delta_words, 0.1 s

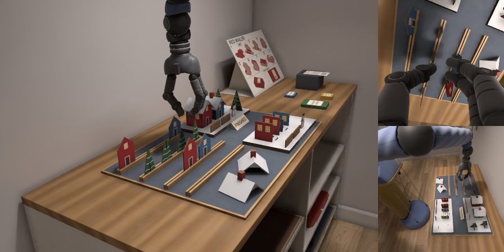R -22 359 1051, 6 100 -2, 94 -6 -32, 17, tips 0 -20 177, 15 19 178, -15 19 178. Base. Camera 513, -1 37 93, 100 4 0

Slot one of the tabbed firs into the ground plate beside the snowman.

R left 16 down 31 near 2 cw 9 tipleft 1 open 1t500500500i500500500m500500500 B500500500
